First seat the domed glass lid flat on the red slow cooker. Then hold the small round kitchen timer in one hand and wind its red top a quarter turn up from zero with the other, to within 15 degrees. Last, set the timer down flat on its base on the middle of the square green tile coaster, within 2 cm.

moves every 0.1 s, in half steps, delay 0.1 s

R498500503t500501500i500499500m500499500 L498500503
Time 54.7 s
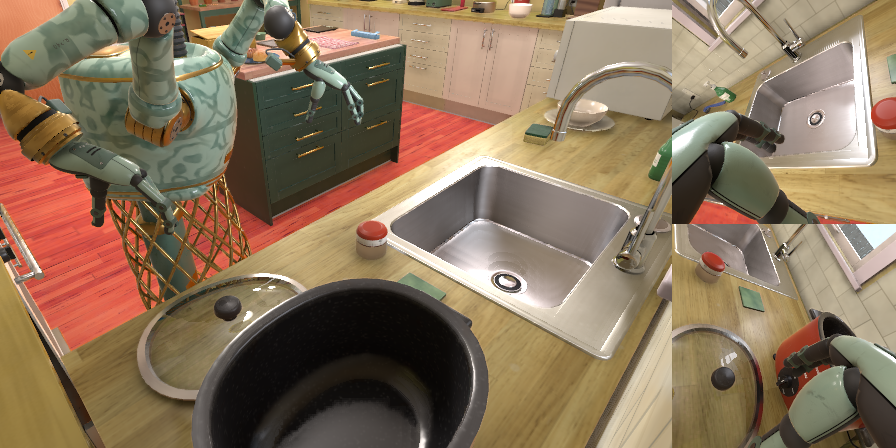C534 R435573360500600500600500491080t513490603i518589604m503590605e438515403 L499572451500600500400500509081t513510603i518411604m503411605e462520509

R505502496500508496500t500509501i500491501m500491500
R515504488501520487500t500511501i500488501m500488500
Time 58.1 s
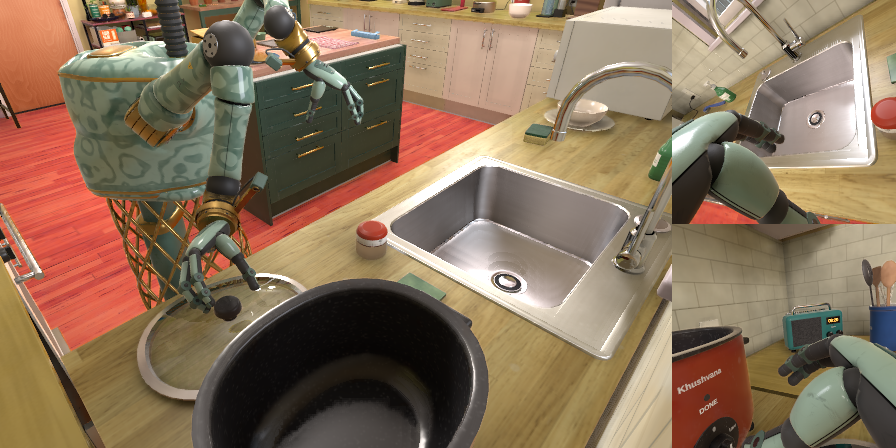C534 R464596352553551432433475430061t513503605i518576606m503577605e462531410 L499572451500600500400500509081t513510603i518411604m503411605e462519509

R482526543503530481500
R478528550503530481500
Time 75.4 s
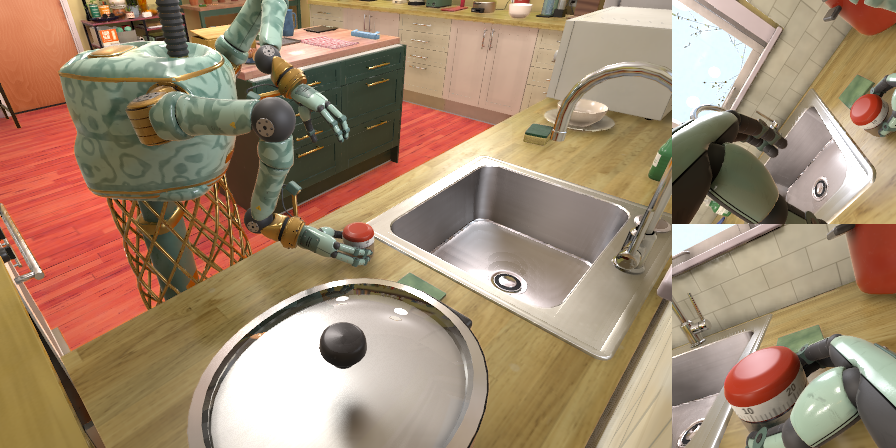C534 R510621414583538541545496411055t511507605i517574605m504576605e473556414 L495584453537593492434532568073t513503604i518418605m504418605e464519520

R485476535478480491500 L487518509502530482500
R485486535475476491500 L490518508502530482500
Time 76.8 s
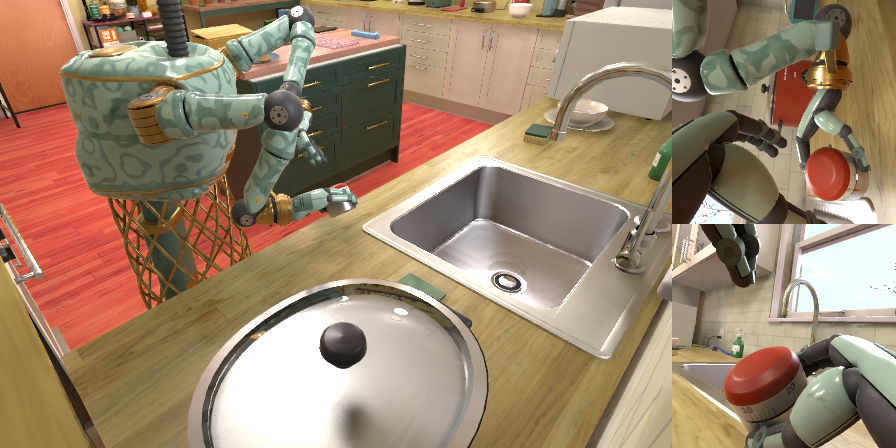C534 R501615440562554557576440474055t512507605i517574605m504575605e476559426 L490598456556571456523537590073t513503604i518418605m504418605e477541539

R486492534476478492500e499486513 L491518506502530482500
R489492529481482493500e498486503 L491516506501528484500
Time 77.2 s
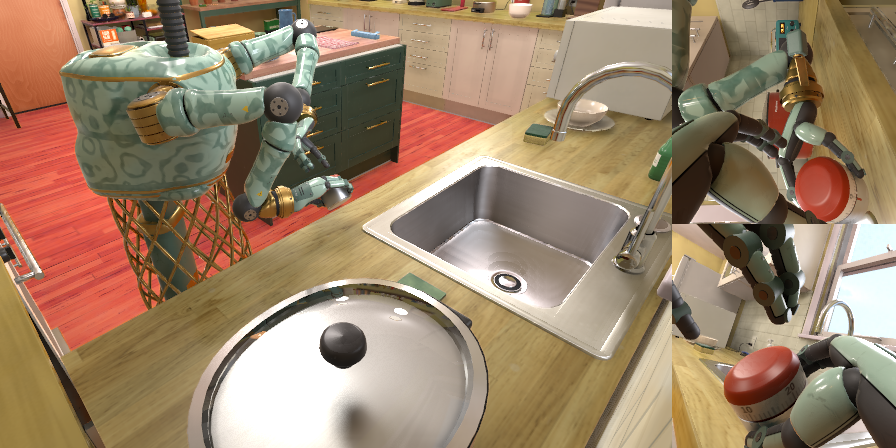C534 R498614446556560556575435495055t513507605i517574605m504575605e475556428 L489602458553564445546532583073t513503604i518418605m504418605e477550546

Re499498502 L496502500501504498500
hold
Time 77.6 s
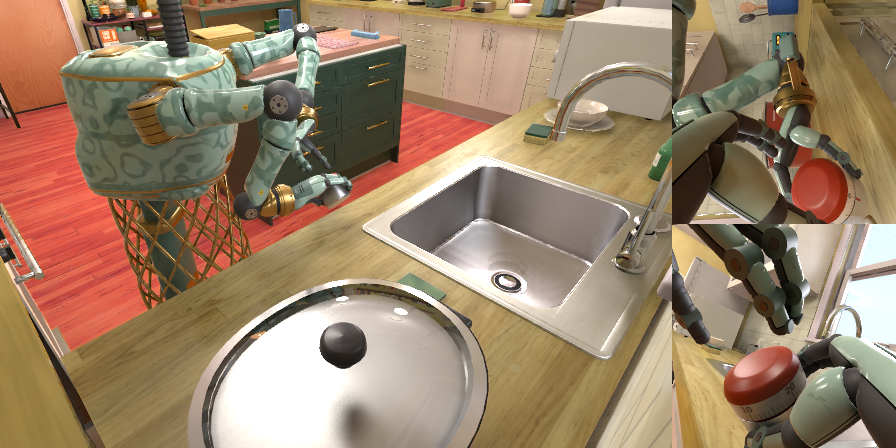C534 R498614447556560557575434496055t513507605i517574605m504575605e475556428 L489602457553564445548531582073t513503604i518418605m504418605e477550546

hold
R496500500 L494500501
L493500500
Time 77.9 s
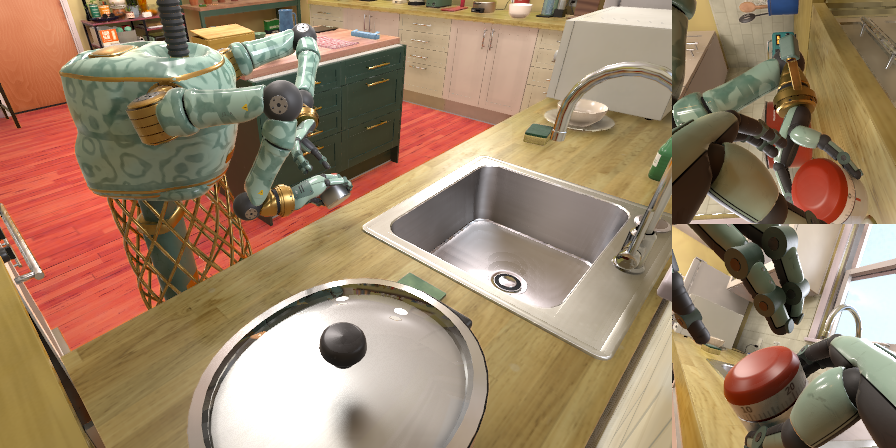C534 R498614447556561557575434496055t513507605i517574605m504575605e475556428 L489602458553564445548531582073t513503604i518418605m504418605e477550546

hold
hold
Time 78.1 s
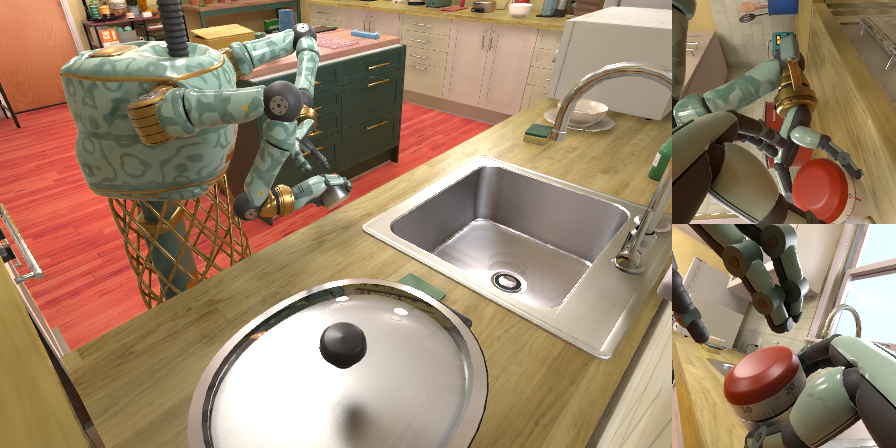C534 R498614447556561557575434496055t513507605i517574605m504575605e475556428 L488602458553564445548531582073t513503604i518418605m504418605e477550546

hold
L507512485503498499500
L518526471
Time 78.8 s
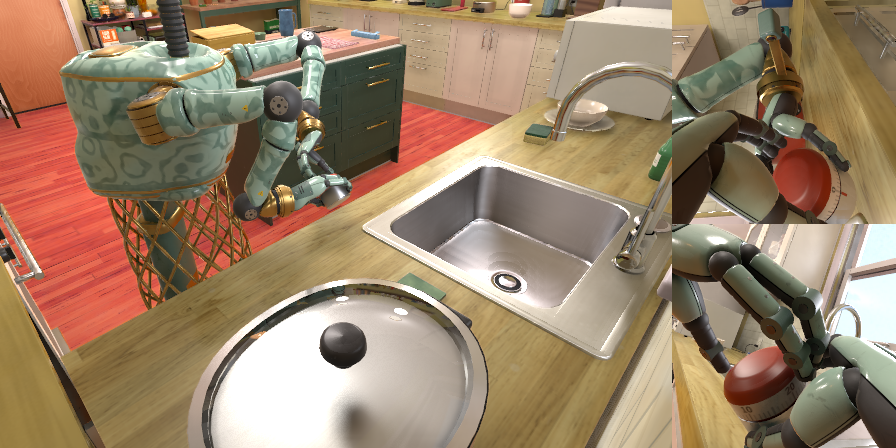C534 R498614446556560557575434496055t513507605i517574605m504575605e475556428 L494608451554565446547530583073t513503604i518418605m504418605e481555539

hold
hold
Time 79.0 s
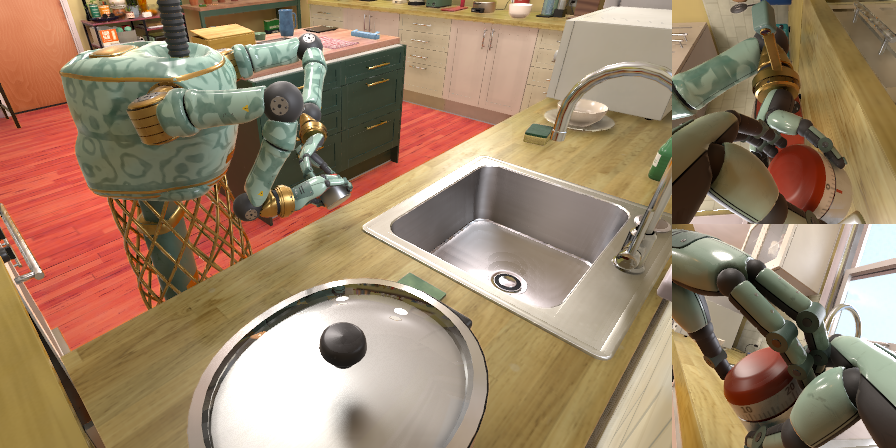C534 R498614446556560557575434496055t513507605i517574605m504575605e475556428 L494609451554565446547530583073t513503604i518418605m504418605e481555539

Lt500496500i500505500m500504500
L498500499t500488500i500513500m500512500
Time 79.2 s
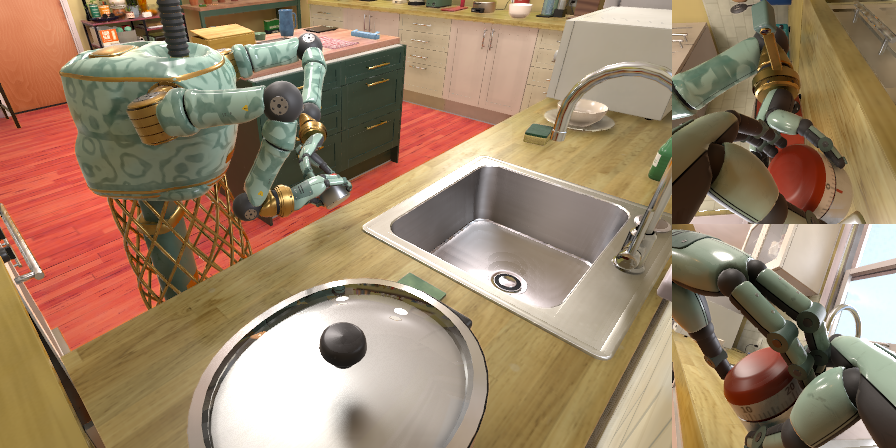C534 R498614447556560557575434496055t513507605i517574605m504575605e475556428 L494608451554565446547530583073t513503604i518418605m504418605e481555539

Lt500488500i500513500m500512500
L496500500t500489500i500513500m500512500
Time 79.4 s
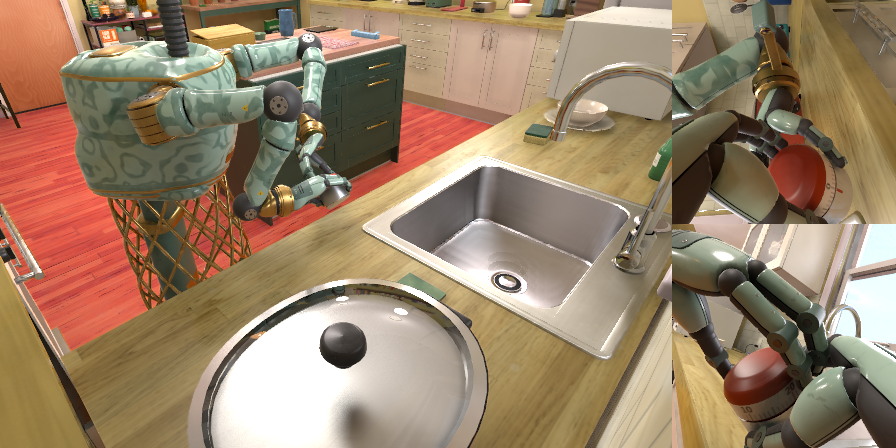C534 R498614447556560557575434496055t513507605i517574605m504575605e475556428 L494609451554565446547530583059t513497605i518425605m504425605e481555539

Lt500499500i500502500m500499500
Lt500488500i500507500m500502500
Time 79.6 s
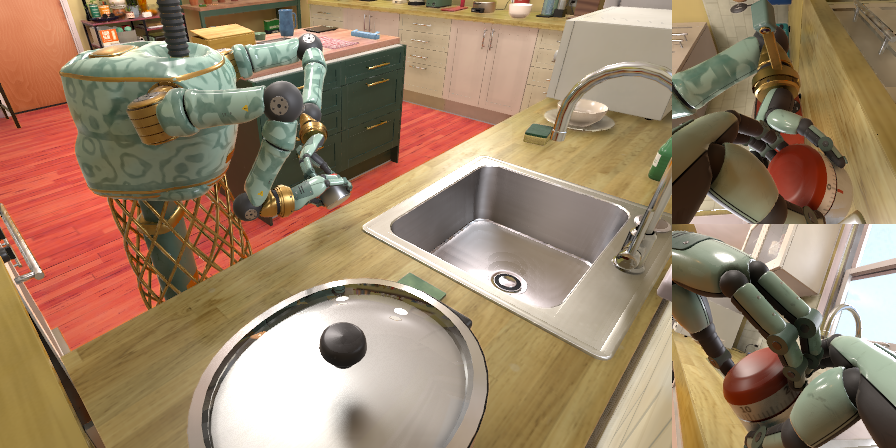C534 R498614447556560557575434496055t513507605i517574605m504575605e475556428 L494609451554565446547530583057t513497604i518427605m503428606e481555539

Lt501476498i499514499m500505499
Lt502468495i499520498m500510498
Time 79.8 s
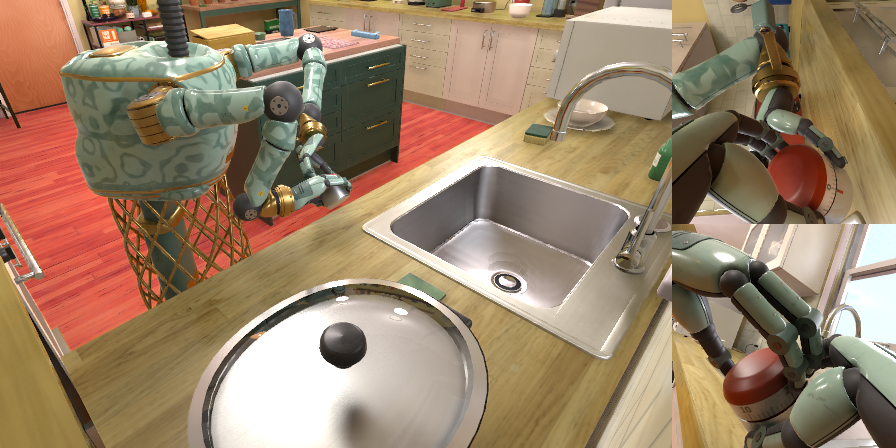C534 R498614447556560557575434496055t513507605i517574605m504575605e475556428 L494609451554565446547530583056t512495605i518427605m503427605e481555539

Lt502470495
L496500500504502498500t502470495i500522497m500511498
L496500500511512490500
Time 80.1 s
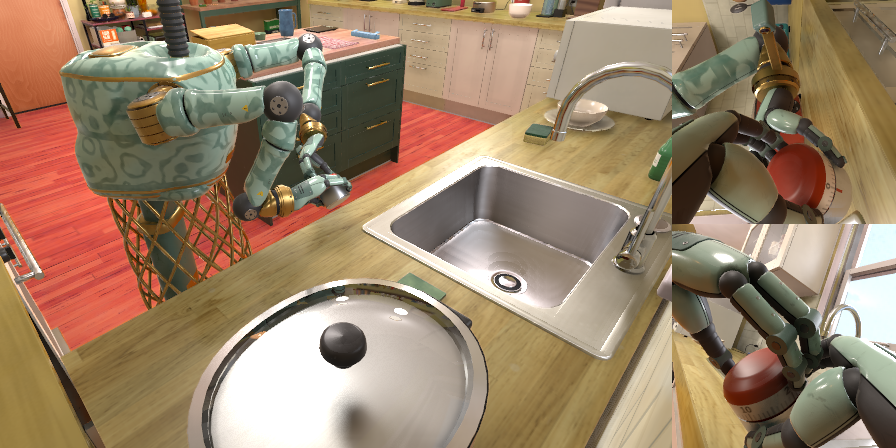C534 R498614446556560557575434496055t513507605i517574605m504575605e475556428 L494609451554565447547530583055t512494605i518427605m503427605e481555538

L496498500519524481500
L496498500528534470500
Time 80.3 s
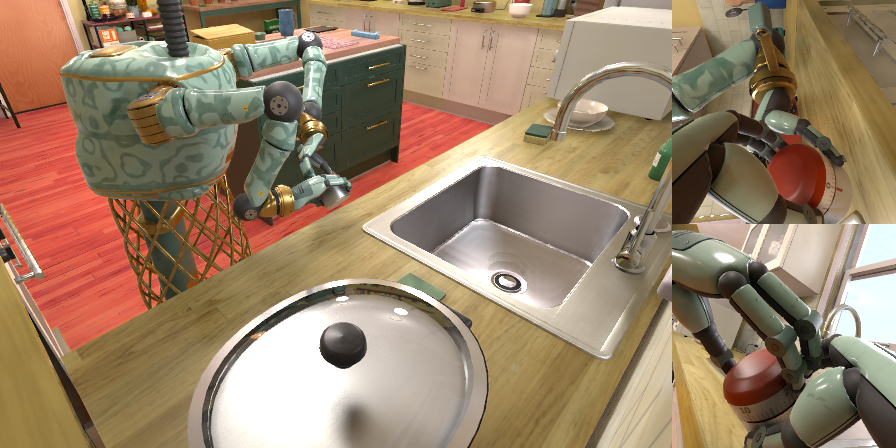C534 R498614446556560557575434496055t513506605i517574605m504575605e475556428 L494609451554565447553523582055t513495605i518427605m503428605e481553538

L494500501534542465500
L496500500538546462500
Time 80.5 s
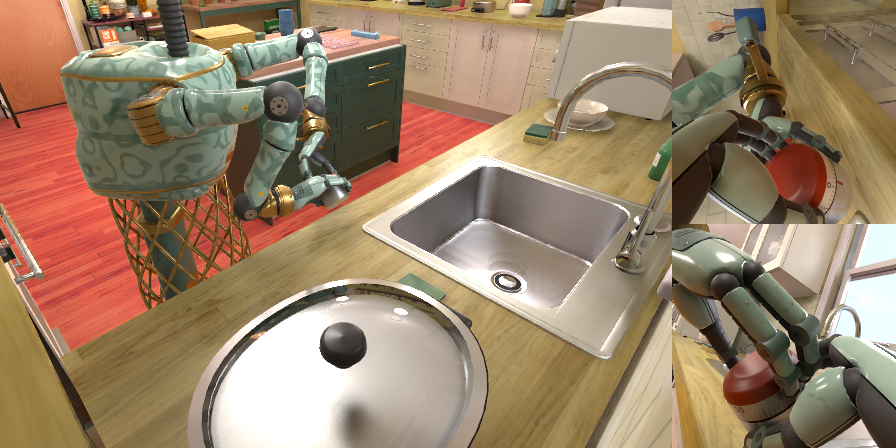C534 R498614447556560556575434496055t513506605i517574605m504575605e475556428 L494609451554565447566506575055t514495605i518427605m503428605e481551536

L496500500538546462500e504490474
L494500501538546462500
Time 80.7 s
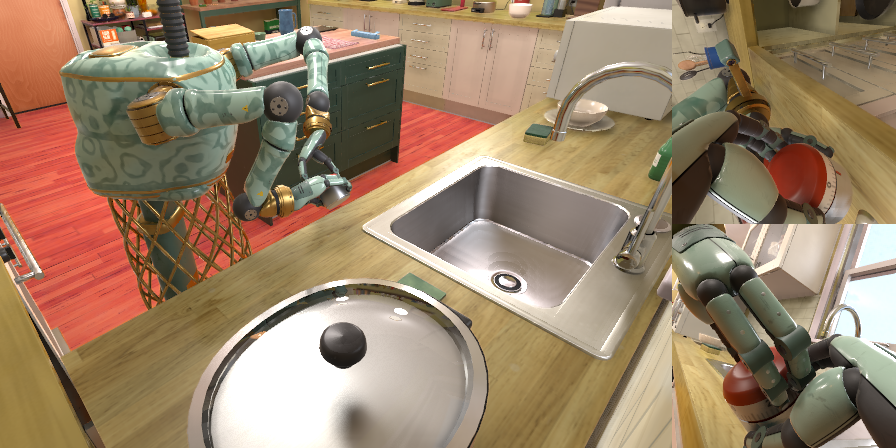C534 R498614446556560556575434496055t513506605i517574605m504575605e475556428 L494609451554565446578486561055t514495605i518427605m503428605e481549534

L494500501538546462500
L494500501538546462500
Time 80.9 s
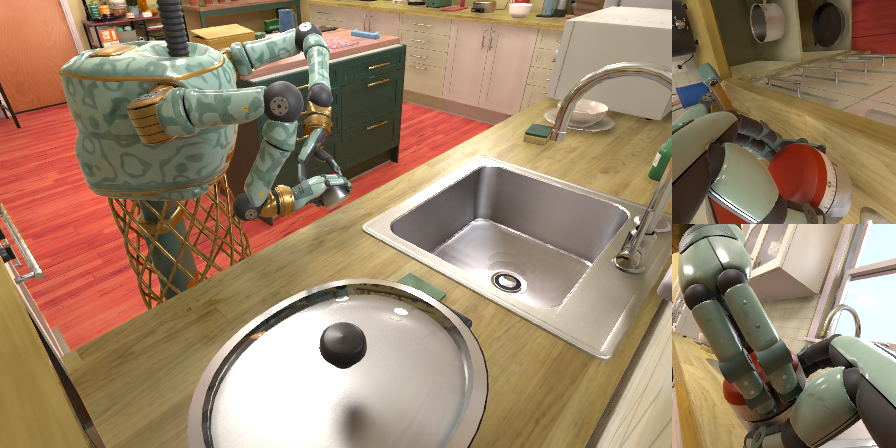C534 R498614446556560557575434496055t513506605i517574605m504575605e475556428 L494609451554565446584467543055t514495605i518427605m503428605e481546529

R497498501499498502500 L494500501538546462500
L494500501538544462500
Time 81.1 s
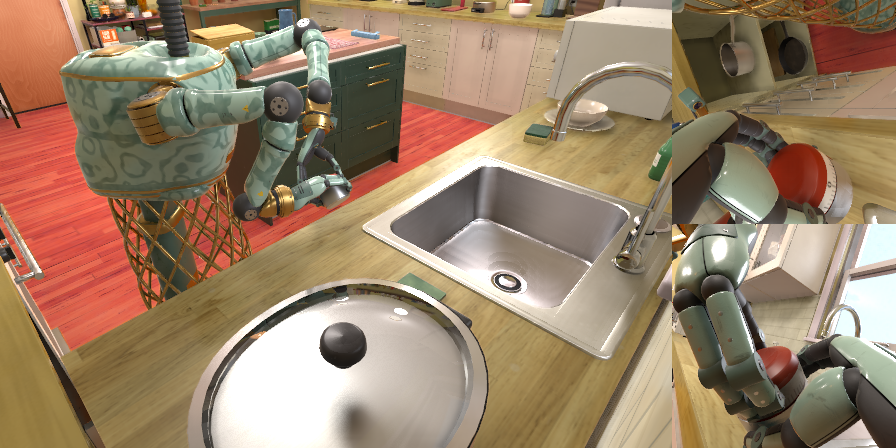C534 R498614446556560557575434496055t514506605i517574605m504575605e475556428 L494609451554565446584450522055t514495605i518427605m503428605e481543524

L494500501538544462500
L496500502532538468500t499469495m501509499
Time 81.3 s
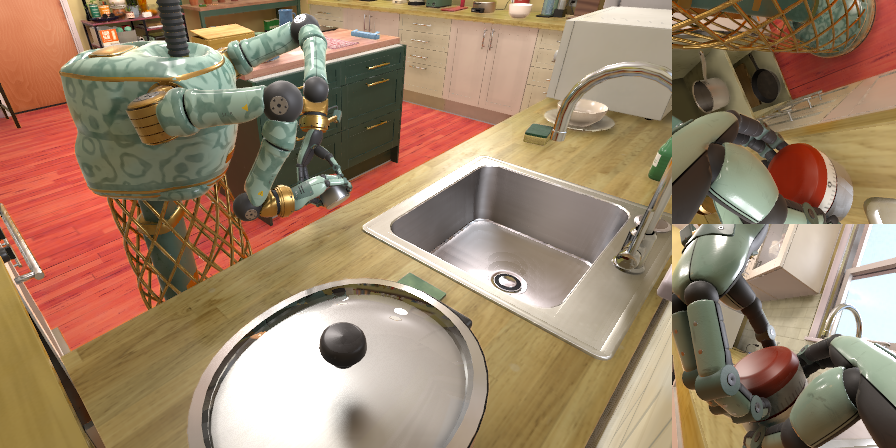C534 R498614446556561557575434496055t514506605i517573605m504575605e475556428 L494609451554565446577436500055t514495605i518427605m503428605e479539518

L496500502524528477500
L496500502513516487500
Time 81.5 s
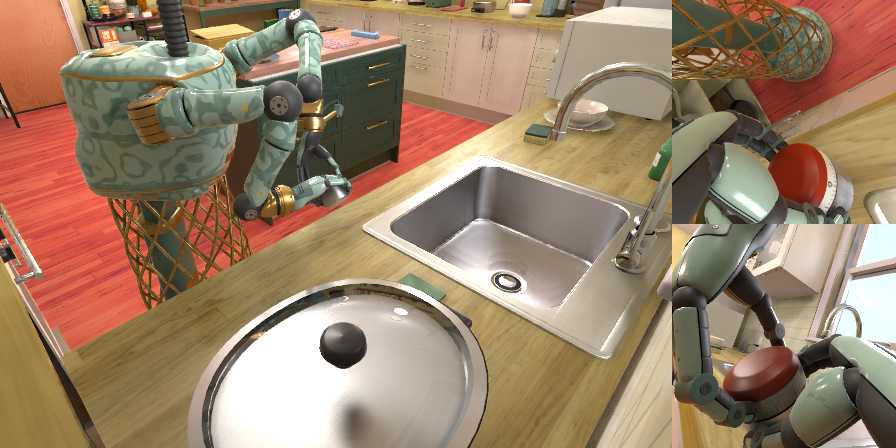C534 R498614446556561557575434496055t514506605i517573605m504575605e475556428 L494609451554565447568429482055t514495605i518427605m503428605e478537514

hold
hold
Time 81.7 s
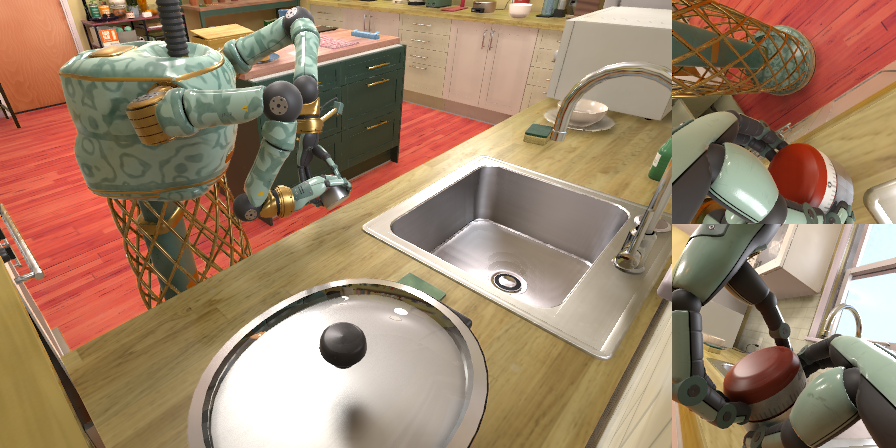C534 R498614446556561557575434496055t514506605i517573605m504575605e475556428 L494609451554565447565427477055t514495605i518427605m503428605e478537514

hold
R496498502
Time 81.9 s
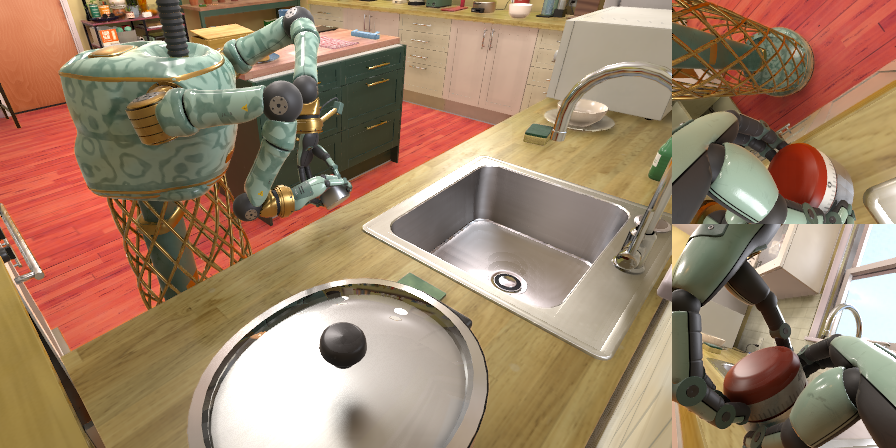C534 R498614446556561557575434496055t514506605i517573605m504575605e475556428 L494609451554565446565428477055t514495605i518427605m503428605e478537514

L495500504
hold
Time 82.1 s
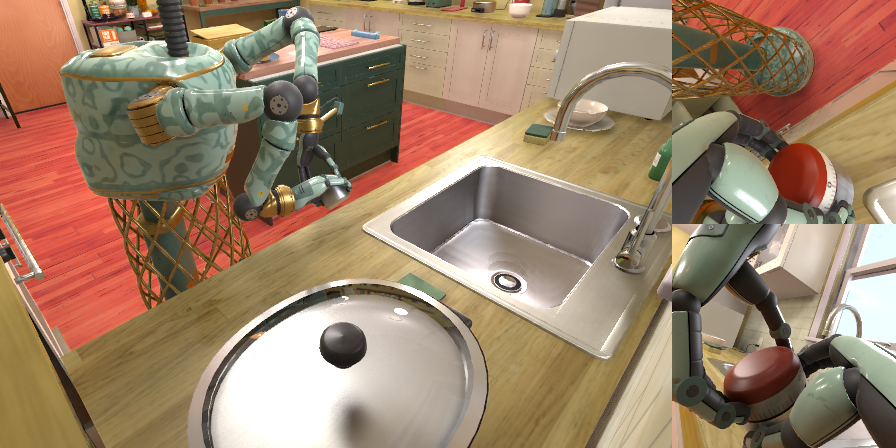C534 R498614446556561557575434496055t514506605i517573605m504575605e475556428 L494609451554565446565428477055t514495605i518427605m503428605e478537514

hold
hold
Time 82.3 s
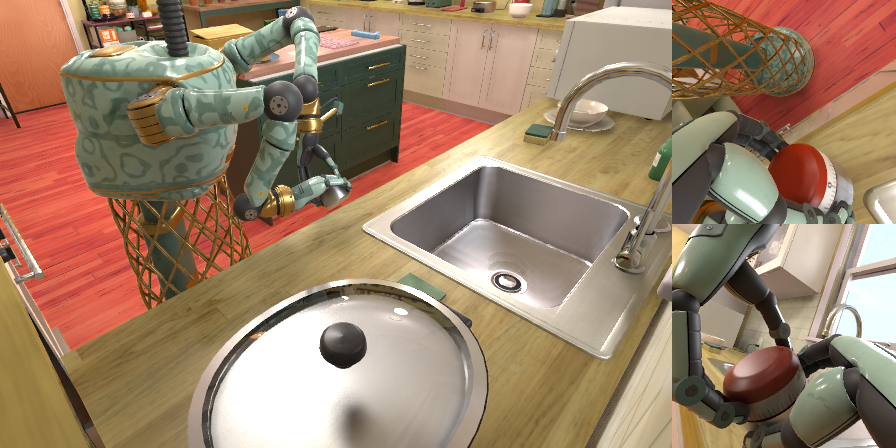C534 R498614446556561557575434496055t514506605i517573605m504575605e475556428 L494609451554565446565428477055t513495605i518427605m503428605e478537514

Lt499484499i499511500m501505500
L497500505t501500500i500501500m500501500
Lt500501500i500499500m500499500
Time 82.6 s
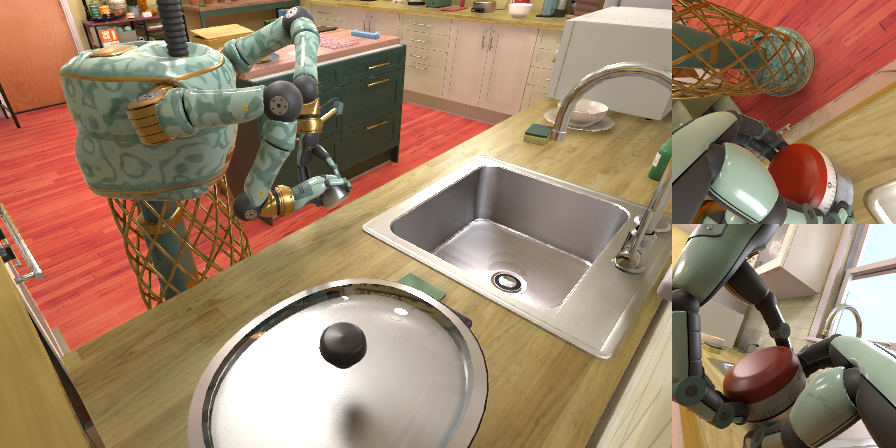C534 R498614446556561557575434496055t514506605i517574605m504575605e475556428 L494609451554565446565428477056t514496605i518427605m504428606e478537514

Rt501531494i500480498 Lt500502500i500497500m500497500
Lt500503500i500496500m500496500
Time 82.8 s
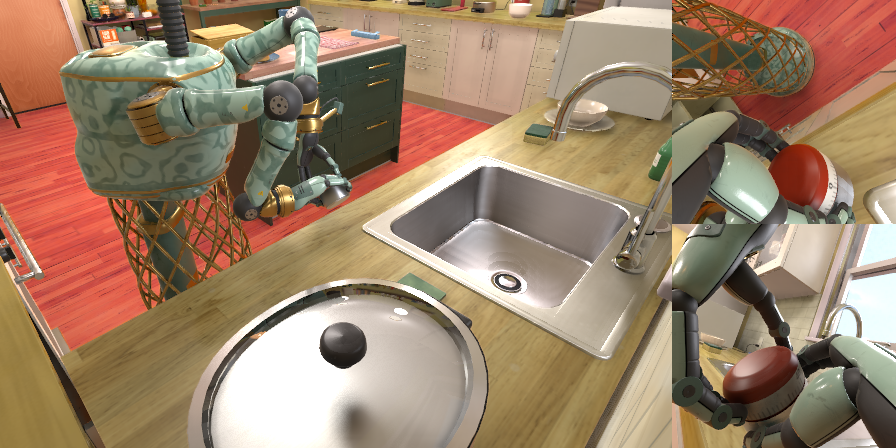C534 R498614446556561557575435496055t514506605i517574605m504575605e475556428 L494609451554565446565428477059t514498605i518425605m503426606e478537514

Lt499507500i500492500m500492500
Lt499507500i500492500m500491500
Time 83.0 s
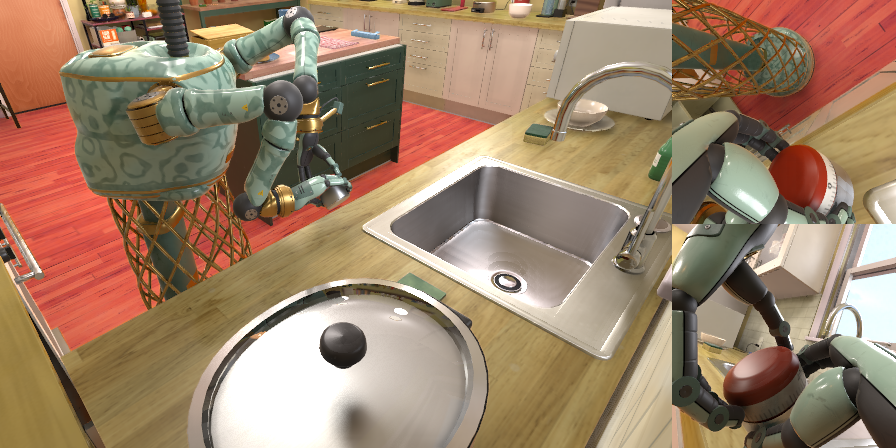C534 R498614446555561557576435496055t513506605i517573605m504575605e475556428 L494609451554565446565428477066t514501605i518422605m503423606e478537514

hold
hold
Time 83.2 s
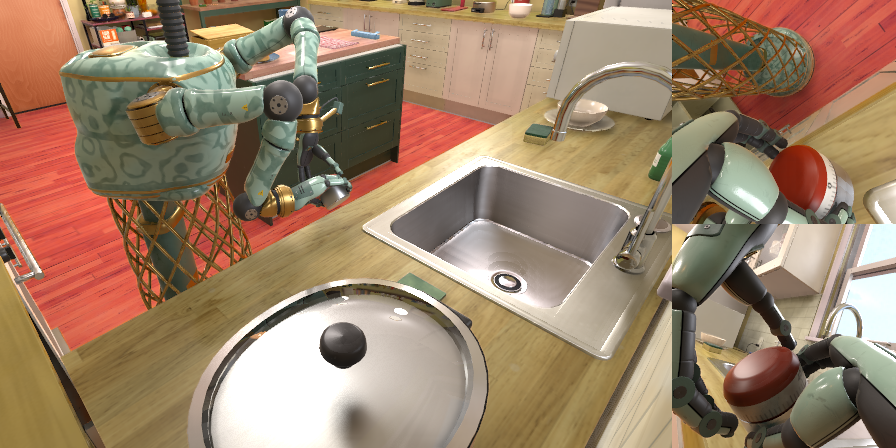C534 R498614446555561557576435496055t513506605i517574605m504575605e475556428 L494609451554565446565428477076t513505605i518417605m503417606e478537514

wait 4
L496498502t500499500
L488490511
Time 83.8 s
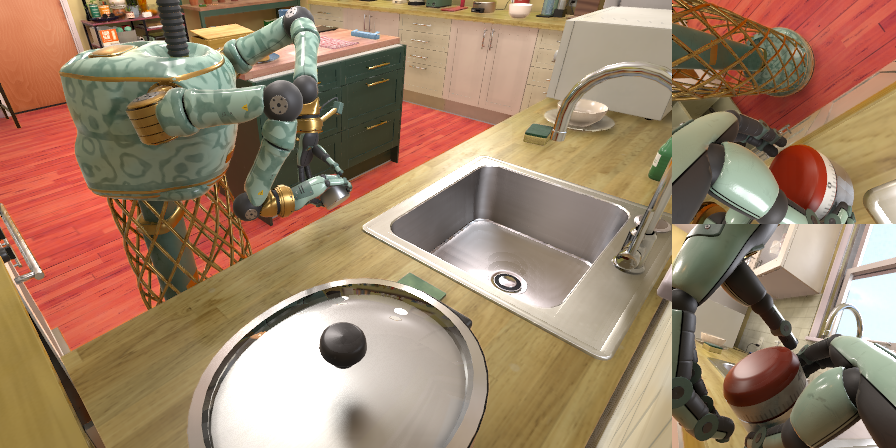C534 R498614446555561557576435496055t513506605i517574605m504575605e475556428 L494609451554565446565428477077t513506605i518416605m503416606e477537514

L474474526
R503498488504504500500e499496476 L459460538
